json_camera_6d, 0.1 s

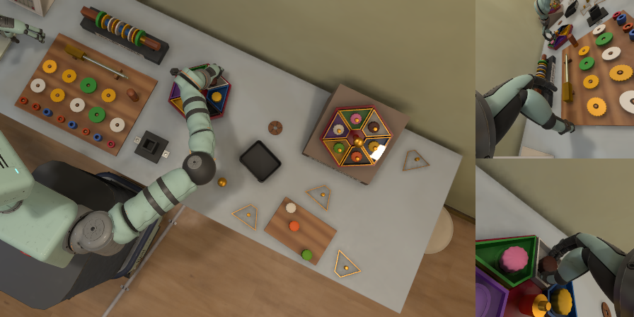R -90 -281 1295, -1 15 99, 70 -70 12, 32, tips 12 15 105, 20 60 105, 6 59 105. L -678 -386 1191, -2 15 99, -99 10 -4, 68, tips 13 1 104, 20 -79 105, 6 -80 105. Base. Camera 1279, 2 -16 -99
{"right": {"position": [-0.090, -0.281, 1.295], "rotation": [-0.709, -0.698, 0.098, 0.705, -0.699, 0.119], "gripper": 0.032, "thumb": [0.012, 0.015, 0.105], "index": [0.020, 0.060, 0.105], "middle": [0.006, 0.059, 0.105]}, "left": {"position": [-0.678, -0.386, 1.191], "rotation": [0.101, 0.984, -0.150, -0.995, 0.097, -0.037], "gripper": 0.068, "thumb": [0.013, 0.001, 0.104], "index": [0.020, -0.079, 0.105], "middle": [0.006, -0.080, 0.105]}, "base": [0.000, 0.000, 0.000]}

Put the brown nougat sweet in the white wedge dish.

{"right": {"position": [-0.090, -0.281, 1.296], "rotation": [-0.710, -0.697, 0.098, 0.704, -0.700, 0.121], "gripper": 0.037, "thumb": [0.012, 0.013, 0.105], "index": [0.020, 0.062, 0.105], "middle": [0.006, 0.063, 0.105]}, "left": {"position": [-0.678, -0.386, 1.191], "rotation": [0.101, 0.983, -0.151, -0.995, 0.097, -0.038], "gripper": 0.068, "thumb": [0.013, 0.000, 0.104], "index": [0.020, -0.079, 0.105], "middle": [0.006, -0.080, 0.105]}, "base": [0.000, 0.000, 0.000]}
